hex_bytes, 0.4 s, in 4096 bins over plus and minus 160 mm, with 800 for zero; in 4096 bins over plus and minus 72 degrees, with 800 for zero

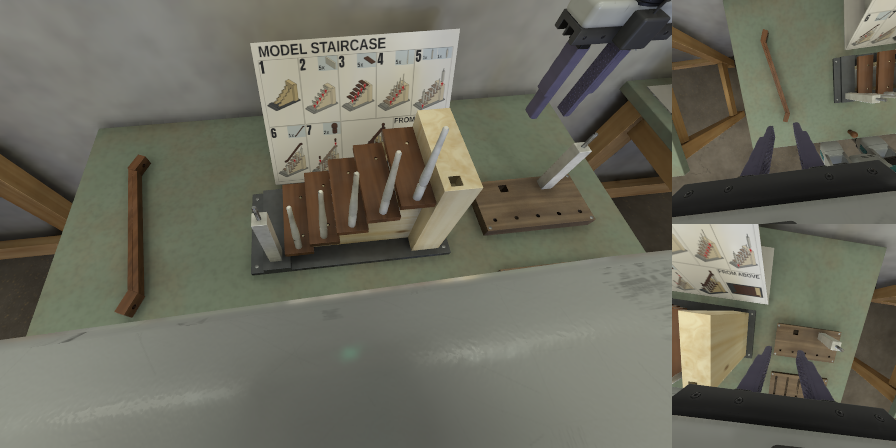R 354 345 401, -1 100 0, 99 1 11, 46. L -420 257 201, 0 100 1, 99 0 13, 35. Base. Head -8 62. Camera 1335, 0 88 47, 100 0 0

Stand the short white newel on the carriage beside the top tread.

81DD4E942800800800A4E800800800800800800BA4800800800800800
